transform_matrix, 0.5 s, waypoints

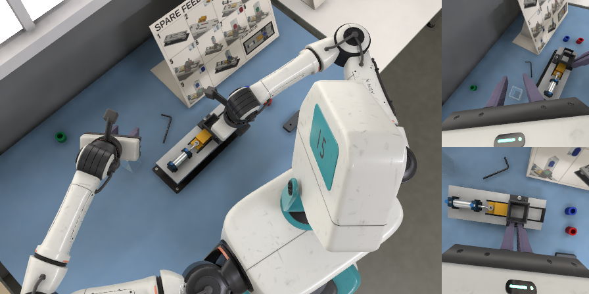R 396 -38 74, 18 4 -98, 25 -97 0, 8. L 496 209 188, 50 -37 -78, -60 -80 0, 43. Base. Camera 0 277 1197, 30 -24 -92, -53 -85 4
right matrix: 0.953 0.247 0.177 0.396 0.244 -0.969 0.041 -0.038 0.182 0.004 -0.983 0.074; gripper: 0.008
left matrix: 0.627 -0.601 0.496 0.496 -0.470 -0.800 -0.373 0.209 0.621 0.001 -0.784 0.188; gripper: 0.043
base: 0.000 0.000 0.000

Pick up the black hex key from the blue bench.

right matrix: 0.953 0.250 0.172 0.396 0.246 -0.968 0.046 -0.039 0.178 -0.002 -0.984 0.096; gripper: 0.032
left matrix: 0.604 -0.678 0.418 0.512 -0.557 -0.735 -0.387 0.122 0.570 0.001 -0.822 0.105; gripper: 0.032
base: -0.001 0.000 0.000
